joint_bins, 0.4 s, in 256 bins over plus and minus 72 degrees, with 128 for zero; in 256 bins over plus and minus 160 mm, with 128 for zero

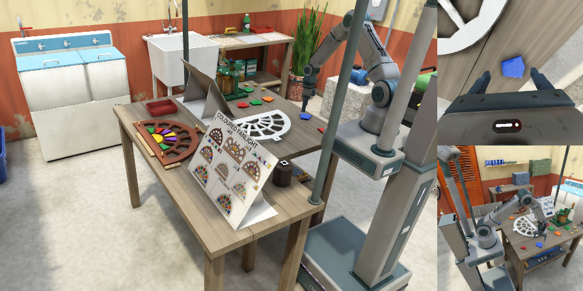R joints 15 50 10 101 -16 30 -35, 574 -64 74, 1 0 -100, 65 -76 1, 89. Torso joints 615. Base. Camera -685 1229 870, 74 -42 -53, -48 -87 3

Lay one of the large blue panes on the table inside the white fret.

130 132 127 126 127 126 126 207 128 128 128 128
